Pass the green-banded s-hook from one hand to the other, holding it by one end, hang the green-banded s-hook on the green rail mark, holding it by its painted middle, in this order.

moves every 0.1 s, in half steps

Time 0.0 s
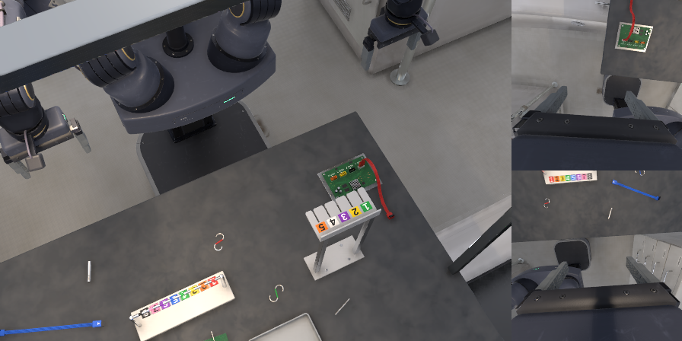C565 R400732368500600500411500455110e378690441 L569753441500600500411500455110e524691506

R499498502 L499498502
B504496506
B512488518
L498500499 B519481530
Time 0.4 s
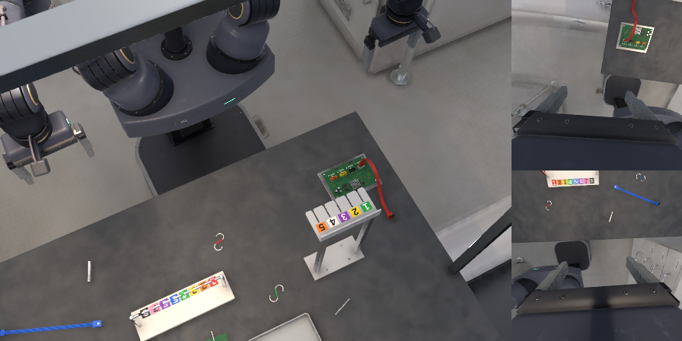C565 R402732365500600500412500453110e378690436 L569753442500600500412500453110e523691505

B520480532
B514487522
hold
hold
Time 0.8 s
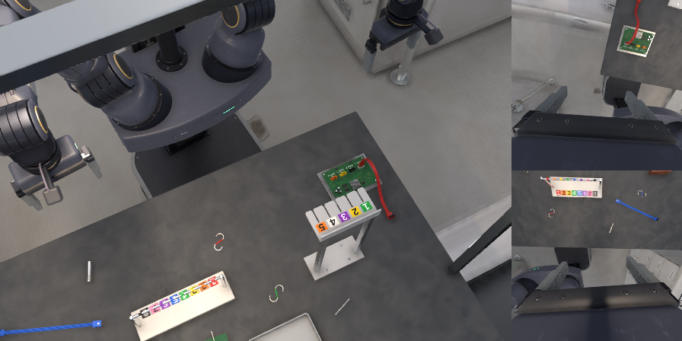C565 R408733354500600500415500448110e379690425 L570753442500600500415500448110e519691502

R500496510
hold
hold
hold
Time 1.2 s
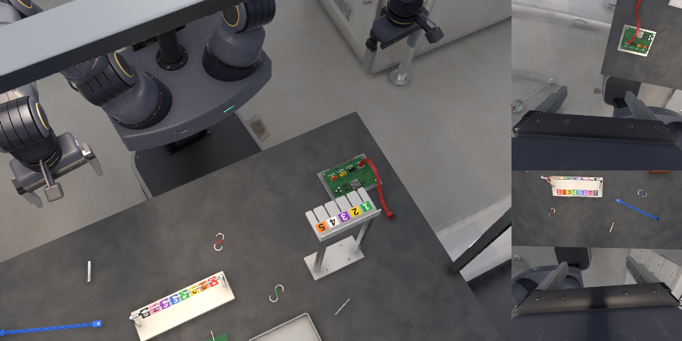C565 R408733354500600500415500448110e380690425 L570753442500600500415500448110e520691502

hold
R503500502500498500460
R525508496500492500460
R551516487500484500460
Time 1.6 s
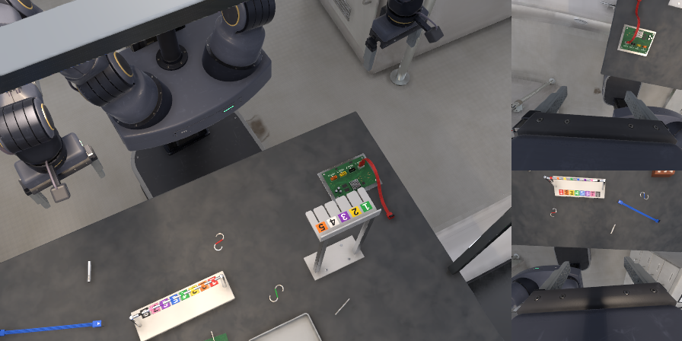C565 R410733354500600500416500446101e380690424 L570753442500600500415500448110e520691502

R579528478500474500460
R600538473500466500460
R611546471498458499469
R617552470498452499500
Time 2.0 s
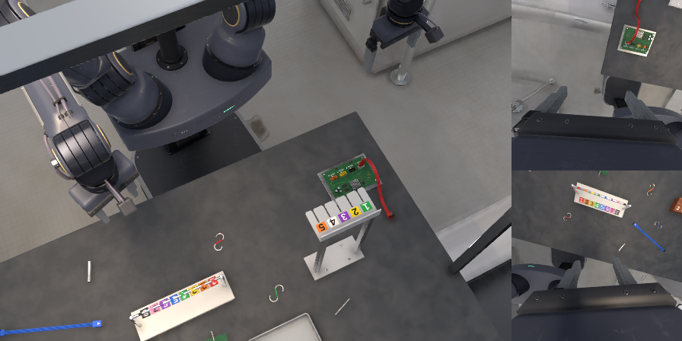C565 R433742347500600500435500424053e387692412 L570753442500600500415500448110e520691502

R614556473498450499500
R616560471498448499500
R611562471498448499500
R611566471501446498500
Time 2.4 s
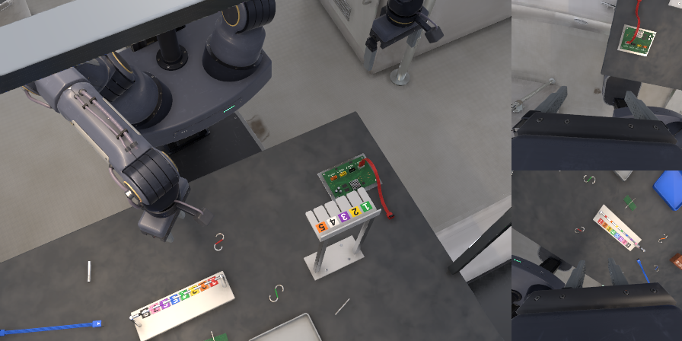C565 R455754342499600500463500407042e401697398 L570753442500600500415500448110e520691502

R608568471500446500500
R606572472498446499500
R603578472498444499500
R597580473500446497500
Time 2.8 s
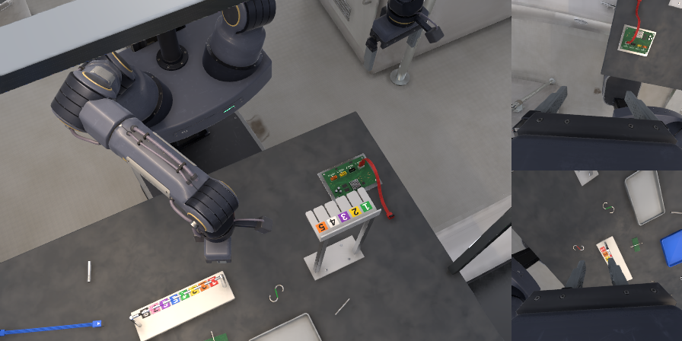C565 R480771335499600501508501400042e418708386 L570753442500600500415500448110e519691502

R597588473500446497500
R591590476498448499500
R585598477498450499500
R577604478498452499500
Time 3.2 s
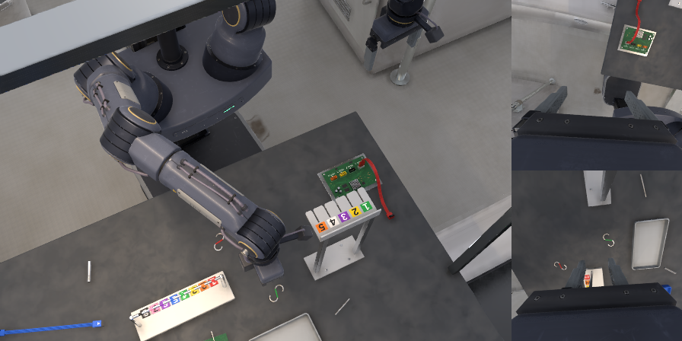C565 R497789330500600501540501408042e436725378 L570753442500600500415500448110e519691502

R559604483498462499500
R541598487498472499500
R523580492498484499500
R511558495
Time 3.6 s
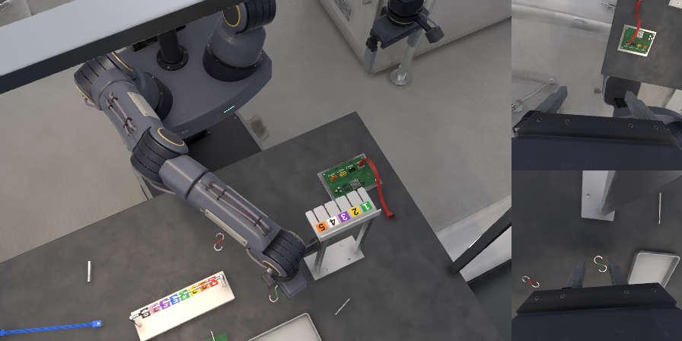C565 R508811327500600501559501419042e447741375 L570753442500600500415500448110e519691503

R501530498
R497512500
hold
R497500500
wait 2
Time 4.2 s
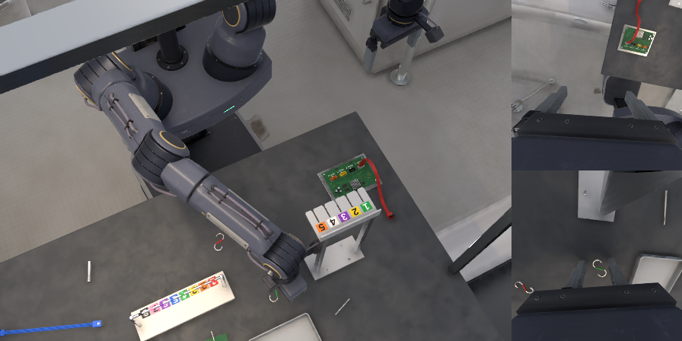C565 R508814327500600500559500419042e447743375 L570753442500600500415500448110e519691503

hold
hold
R496496502
R495496504
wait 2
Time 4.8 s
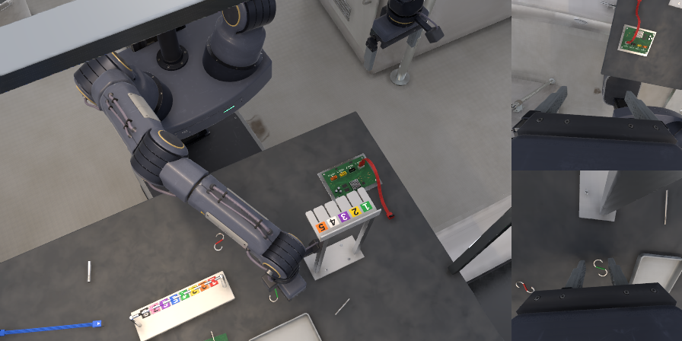C565 R508814327500600500559500419042e446743375 L570753442500600500415500448110e519691502

R497498500
hold
R497504500
R498512499
R498518499
R498516499
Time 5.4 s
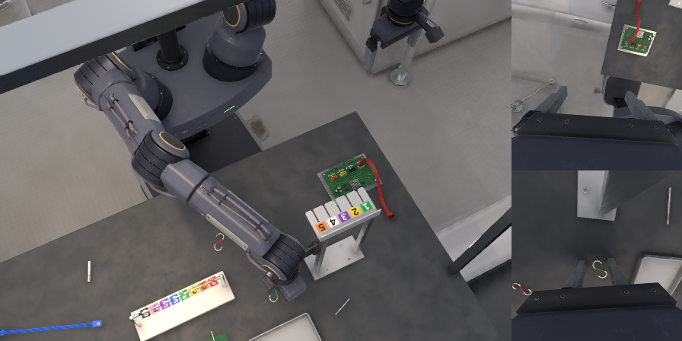C565 R508816327500600500559500419042e447744374 L570753442500600500415500448110e519691502

R497512500498500499473
R499508502
R498506503
hold
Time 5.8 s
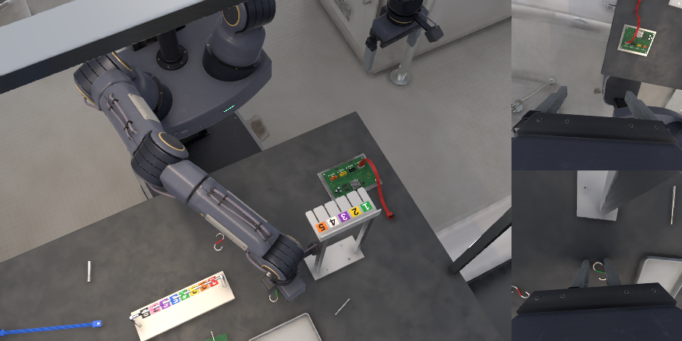C565 R508818327500600500559500419019e446744374 L570753443500600500415500448110e519691502

R500506497500500500500
hold
hold
hold
hold
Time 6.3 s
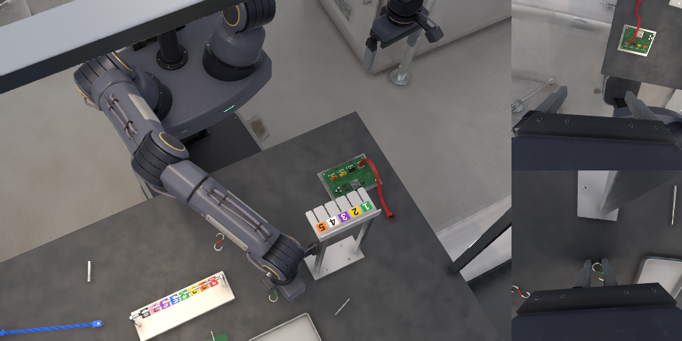C565 R508818327500600500559500419018e447744374 L570753442500600500415500448110e520691502

R498486499501500498500 L480502483498500499460
R496466502505504496500 L458506463496500499460
R491442506516512492500 L437506443492500497460
R486430512528520488500 L422506430490500498500
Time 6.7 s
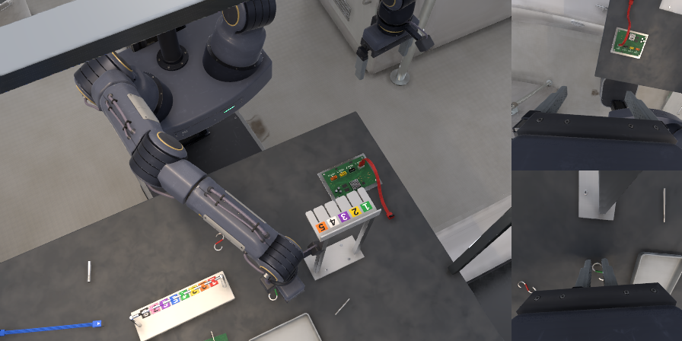C565 R508813327502600503557501418018e445743374 L565754437500600498415499448110e519691502

R482432515536526484500 L410508422488500496500
R480440518540528482500 L408510418487498498460
R479444519541530480500 L405508416485498497460
R479450519540528482500 L407506420485500497460
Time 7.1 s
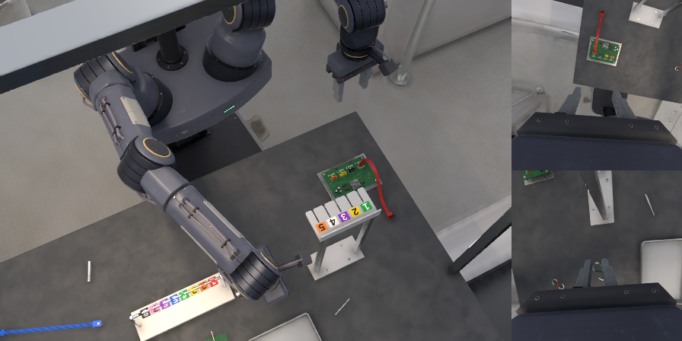C565 R504800330516595527542518411018e439743370 L547756420503599490415497447058e519690499

R476452520540530482500 L404506418485500497500
R476456520540530482500 L407508417485500497500
R478460521540528482500 L408508418483500496500
R478462521541528480500 L408508418483500496500
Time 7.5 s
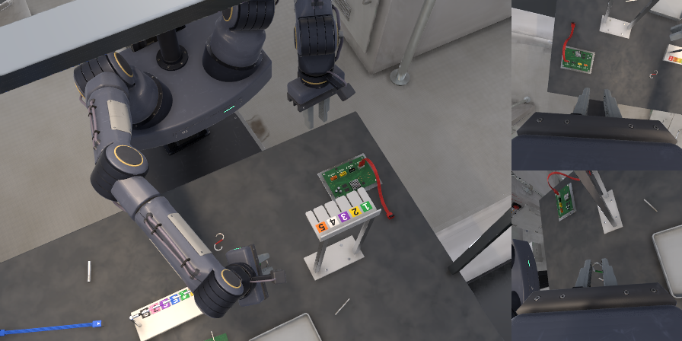C565 R499789334539578549525542413018e426741366 L525758400506597478415494448026e519690491

R477464523541528480500e418502481 L410508420482498497500
R475464522540528482500e414502486 L410508420482498497500
R476464524540528482500 L408510418482500495500
R476466524540530482500 L409514417482500495500
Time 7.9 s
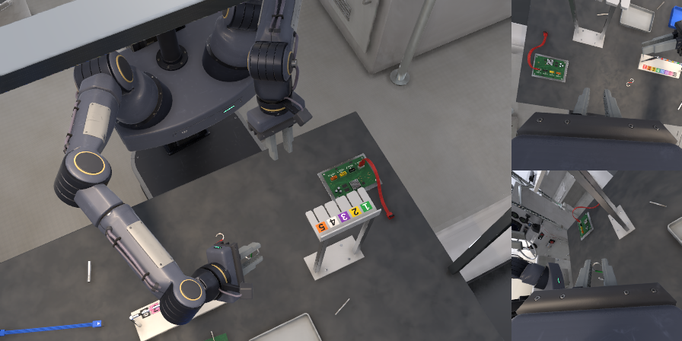C565 R495782339559556558515564424018e408741363 L506760382510594467415490448026e516691477

R476468524540530482500 L411518415481500496500
R473470525540528482500 L416520414481498496500
R476472524537526482500 L427522419481498496500
R477476523533524484500 L440526429482500495500
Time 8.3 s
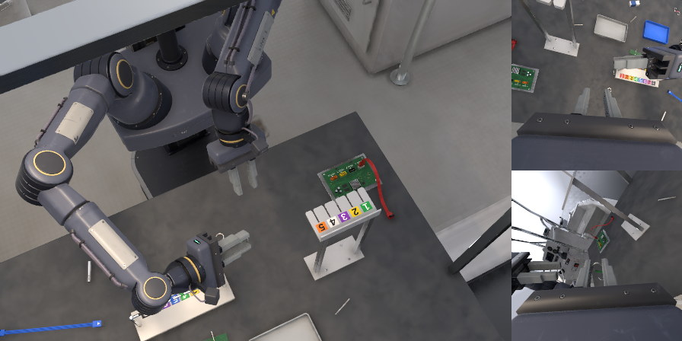C565 R489776343577530556510581443018e390740364 L488765364513588455416486448026e507694462

R481482521525518488500 L462528446485500497500
R487486515519512491500 L481526465491500499500
R495492511509508494500 L498518482496500499500
R498496506 L502508494
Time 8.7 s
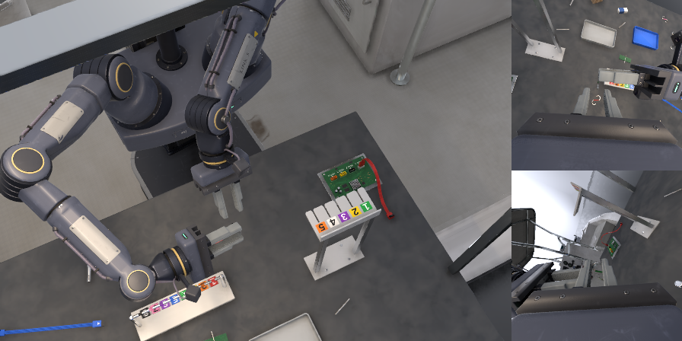C565 R486773346585516551510588454018e380740366 L482771355514585449415484449026e502697454

L503500500
hold
hold
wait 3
R502500504 L501498506
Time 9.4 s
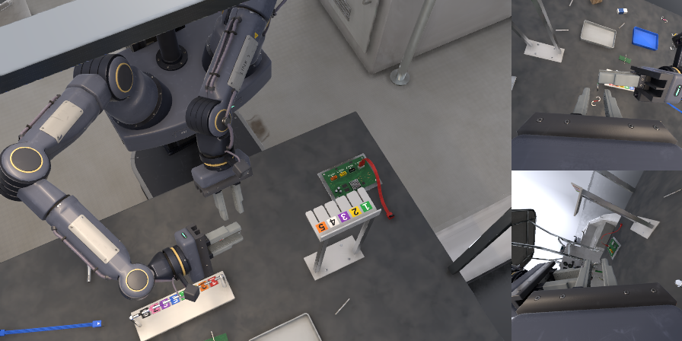C565 R486773346585516550510588454018e380740366 L482771354514585449415484450026e502697453

R504500505 L503498507
hold
hold
hold
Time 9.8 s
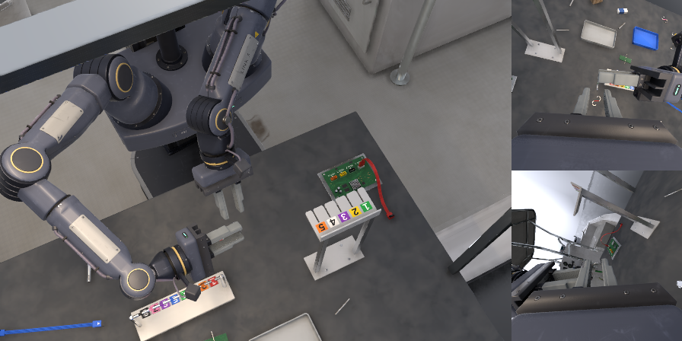C565 R486773347585516550511588454018e380740366 L482771355514585449415484450026e502696454

L501508496
L501518488497500500500
L503526485
L504524488
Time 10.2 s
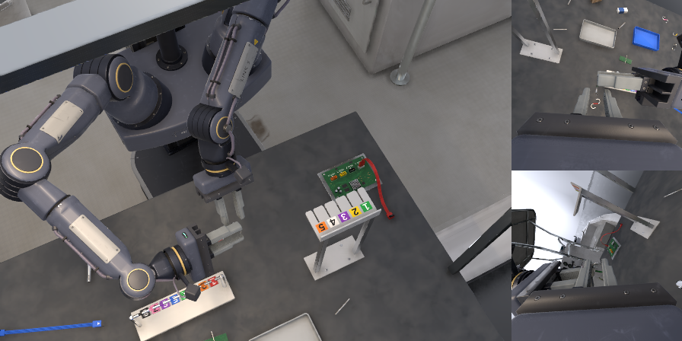C565 R486773346585516550510588454018e380740366 L482775352514584448415484450026e502698451

L504520491
L503516492500500500474
L503510495
L503504500
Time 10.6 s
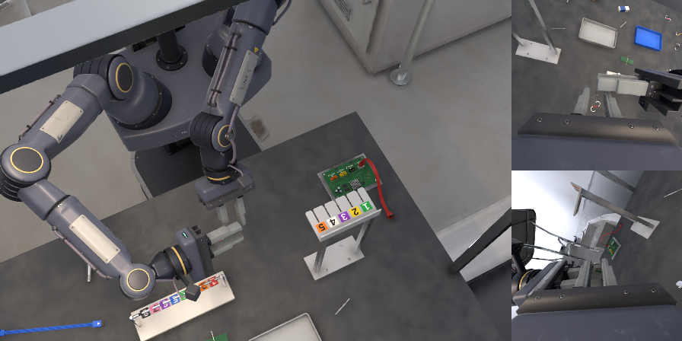C565 R486773346585516550510588454018e380740366 L483778350514584448415484450026e501700449

hold
hold
hold
hold
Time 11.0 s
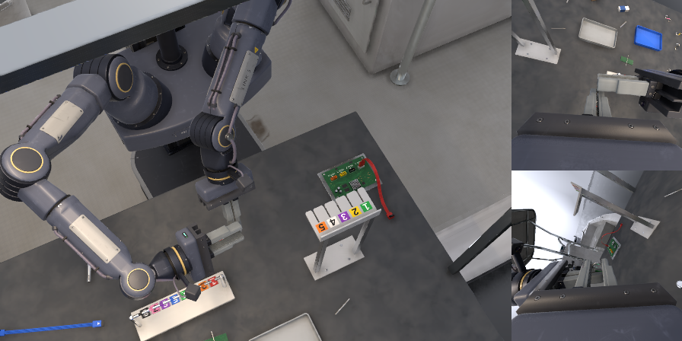C565 R486773347585516550511588454018e380740366 L483778350514584448415484450002e501700449

hold
hold
R499498502500500500513
hold
hold
R500498503
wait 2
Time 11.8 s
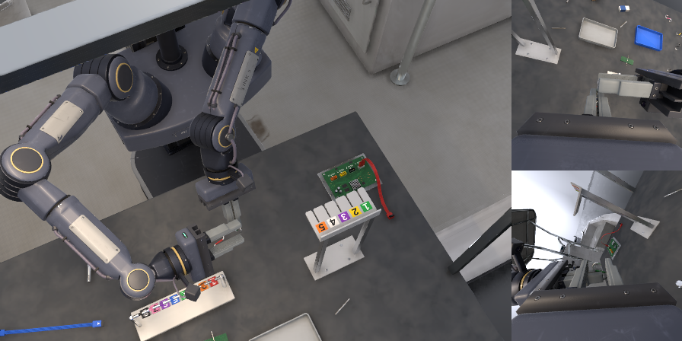C565 R486773346585516550510588454031e380740366 L483778350514584448415484450002e501700448

R491494496500500500528
R474490484
R456480469 L492502497498500499500
R445468456 L478508487498500496500
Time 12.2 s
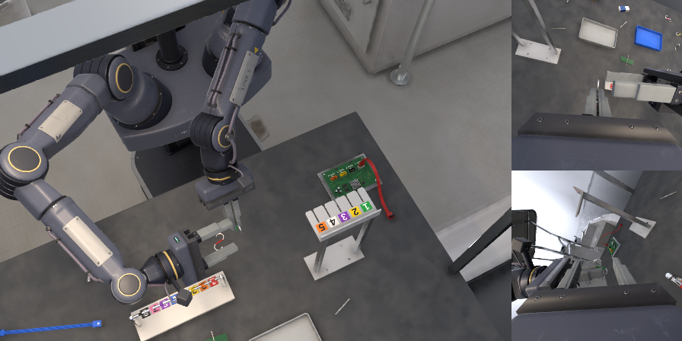C565 R481771343585516550510588454059e379740367 L483778350515584448415484450002e501700448

R439456445 L460512477496502492500
R439448440 L443514470492502490500
R444446441 L432518464492504487500e440530460
R448446442 L424520461492504484500e432536457
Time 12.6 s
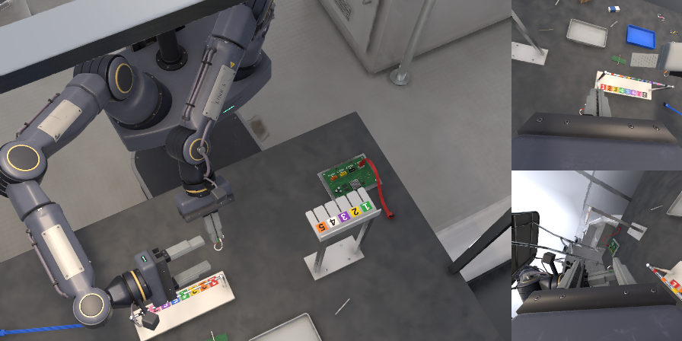C565 R468761330585516550510588454059e379739367 L471782343520581445413488452002e491704441

R457456453 L423520460489504485500
R470466467 L424522459489506485500
R481480482 L431526459490506483500
R493490493 L445528456490504483500
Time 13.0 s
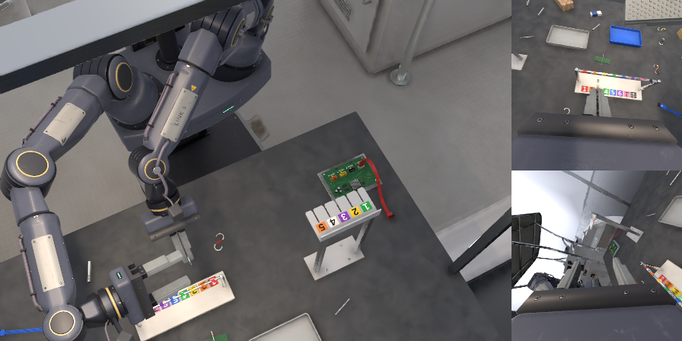C565 R461754321585516550510588454059e383742365 L456787333527574439411496455002e475713433

R497494500 L462528461492504487500
R500496503 L480526469493504493500
L495516482495502497500
L501508491
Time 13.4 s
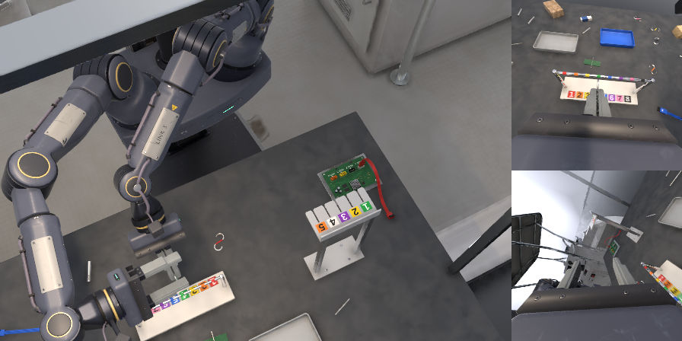C565 R460753321585516550510588454059e383742365 L450793326531570435410500457002e467722428

hold
hold
hold
L505498493
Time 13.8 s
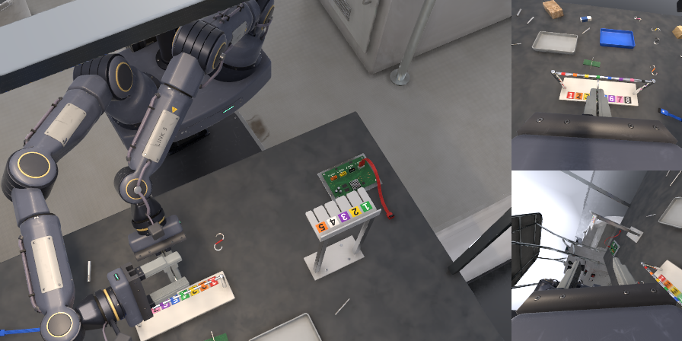C565 R460753321585516550510588454059e383742365 L450793326531569435410500457002e467722428

L509500484
L511508481
L509512484500500500500
L509512487
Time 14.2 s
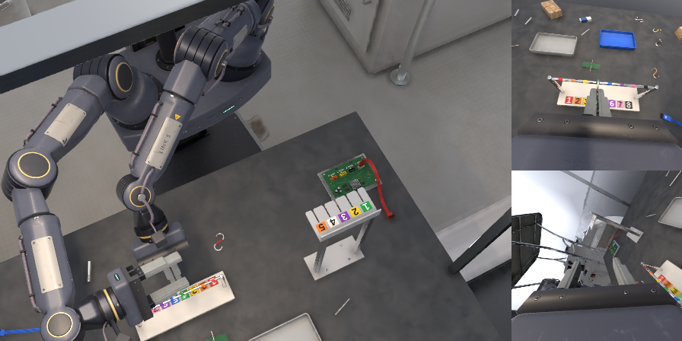C565 R460754321585516550510588454059e383742365 L452795322531570435410500457002e468726425

L508512489
L506512492500500500500
L503512495
L503510500
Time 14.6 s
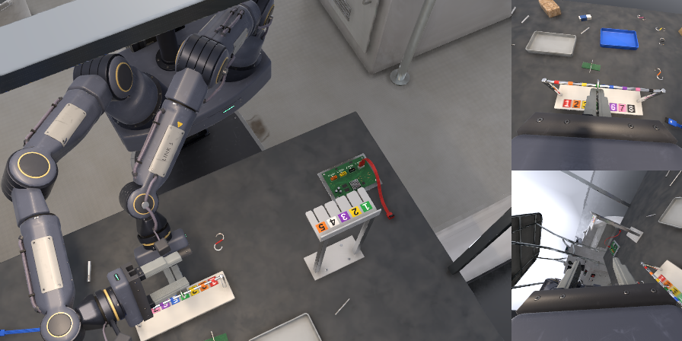C565 R460754321585516550510588454059e383742365 L453798319531570436410500457002e468729423

L503510502
hold
hold
L499498504
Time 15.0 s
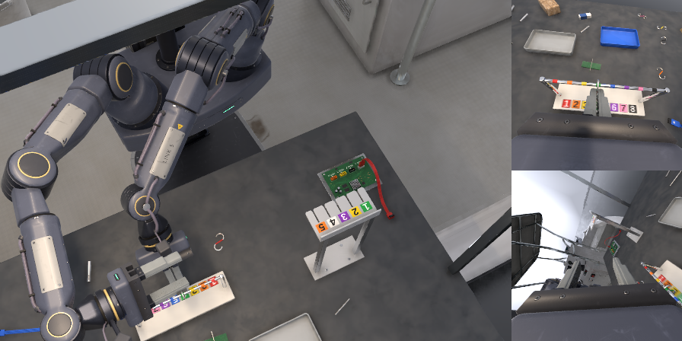C565 R460753321585516550510588454059e383742365 L454800319531570436410500457002e468730423

hold
L500498503500500500520
hold
hold
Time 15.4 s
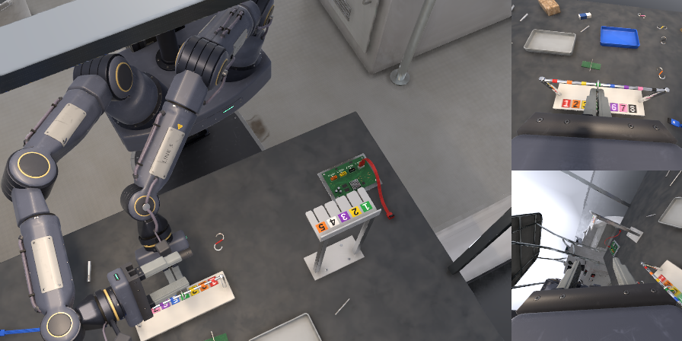C565 R460754321585516550510588454059e383742365 L453800319531570436410500457009e467730423

hold
hold
hold
L499494504
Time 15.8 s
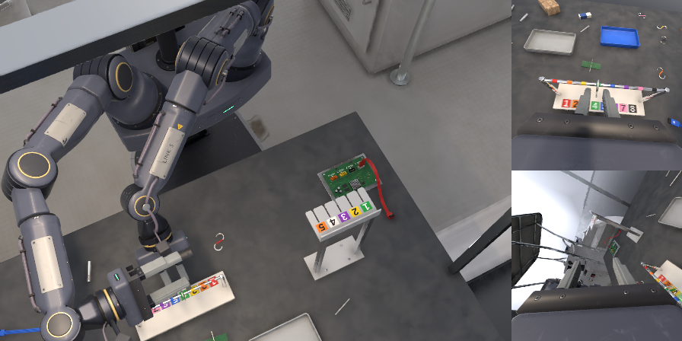C565 R460754321585516550510588454059e383742365 L453800319531570436410500457022e467730423

L494482515
L489466526
L485442536
L485428538500500500538
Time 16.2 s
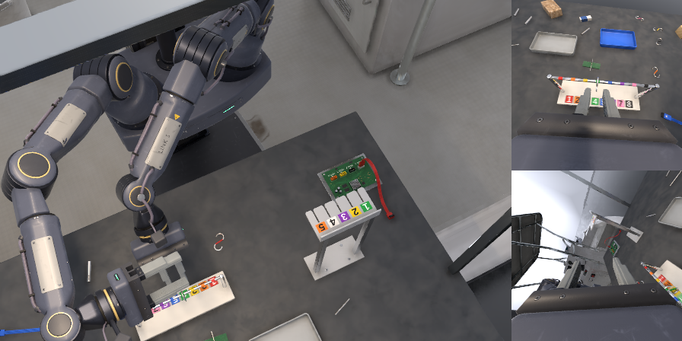C565 R460754321585516550511588454059e383742365 L451793323531570435410500457022e467724427

L486420534
L488426528
L491438523
L493458520
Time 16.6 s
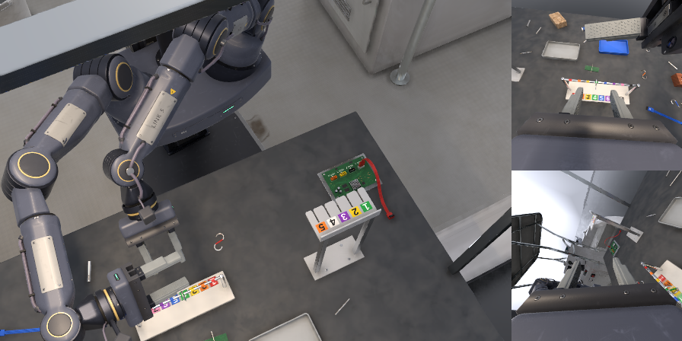C565 R460753321585516550510588454059e383742365 L449778329531570435410500457057e468716433

L496476512
L498488506
hold
hold
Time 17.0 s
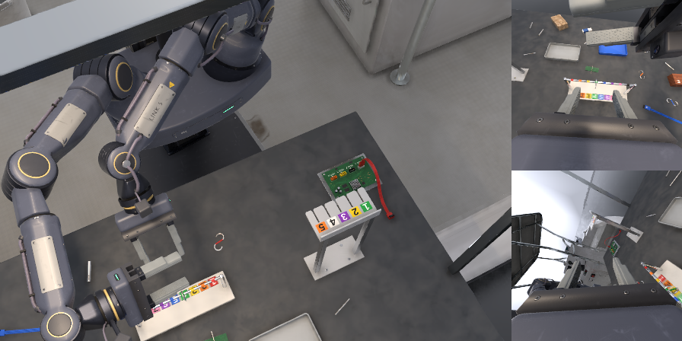C565 R460754321585516550510588454059e383742365 L448775331531570436410500457060e468714434

hold
hold
hold
hold
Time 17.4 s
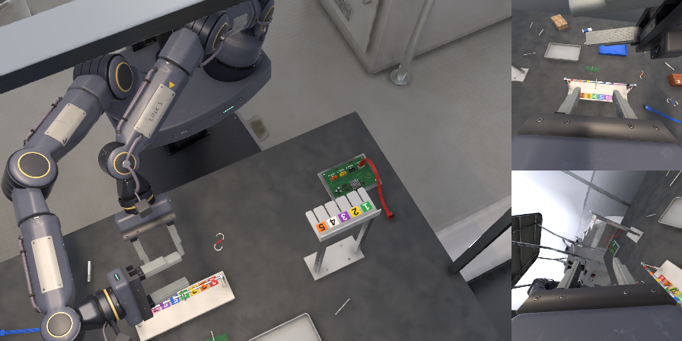C565 R460754321585516550510588454059e383742365 L448775330531570436410500457060e468714434

hold
hold
hold
hold
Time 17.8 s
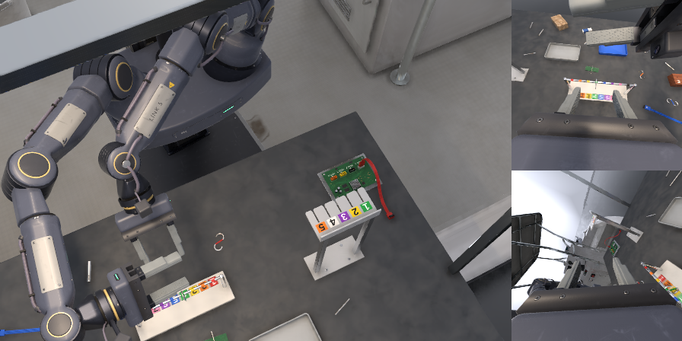C565 R460754321585516550510588454059e383742365 L448775330531570436410500457060e468714434

done
